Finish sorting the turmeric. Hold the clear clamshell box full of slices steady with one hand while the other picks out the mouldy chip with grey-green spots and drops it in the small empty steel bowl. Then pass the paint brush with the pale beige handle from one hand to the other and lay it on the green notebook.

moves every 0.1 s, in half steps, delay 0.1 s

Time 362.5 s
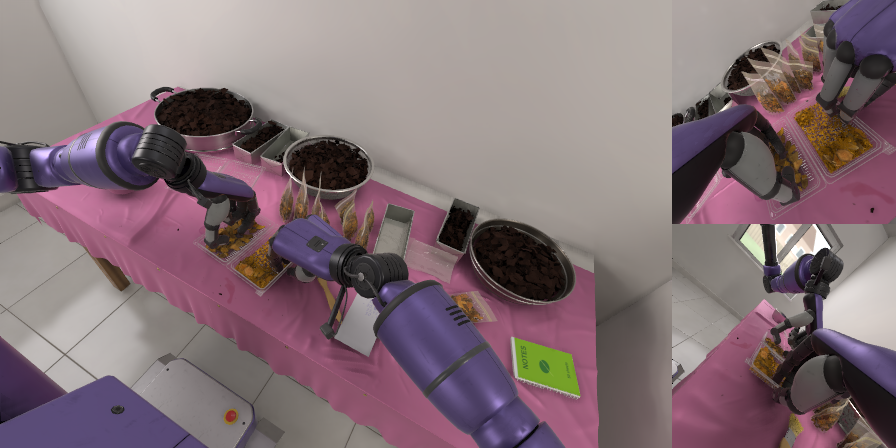C548 R485685375479592532424464555005t526565717i541596720m510597719r482573603l462572594e583617229 L444687399494598480441481421017t530449695i529387698m511424630r483429615l463432604e315650411

L499484498
L499494498
hold
hold
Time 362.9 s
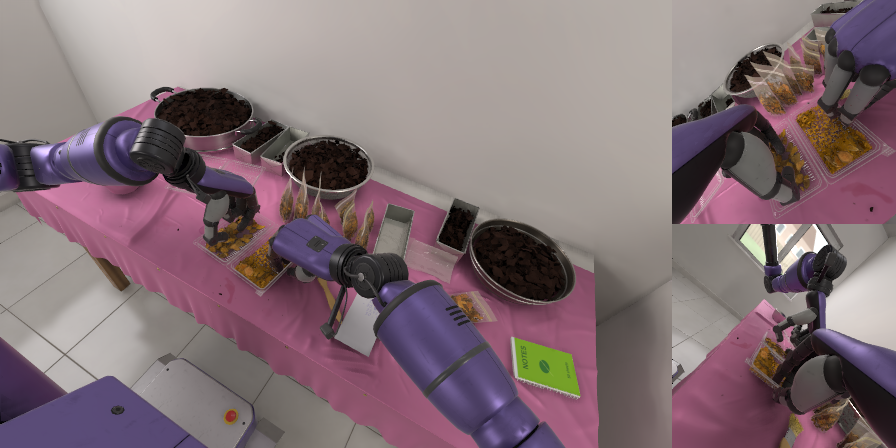C548 R485685375479592532424464555005t526565717i541596720m510597719r482573603l462572594e583617229 L444685399494598480441481421017t530449695i529387698m511424630r483429615l463432604e316649412

hold
hold
hold
hold
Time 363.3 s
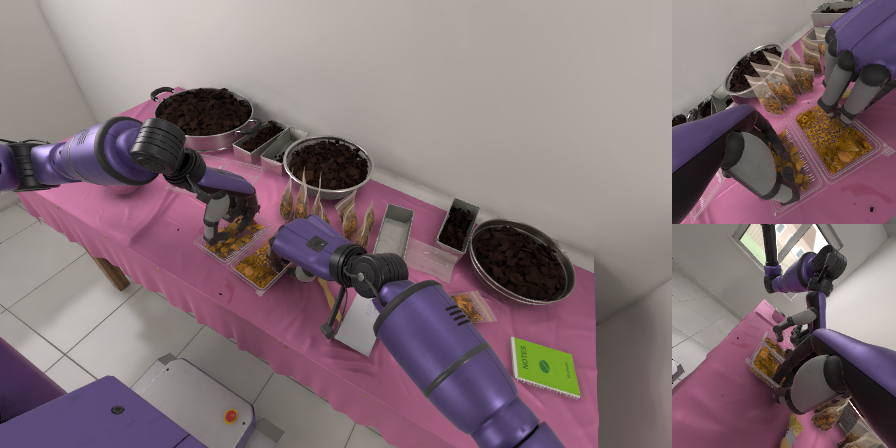C548 R485685375479592532424464555005t526565717i541596720m510597719r482573603l462572594e583617229 L444685399494598480441481421017t530449695i529387698m511424630r483429615l463432604e316648412

hold
hold
hold
hold
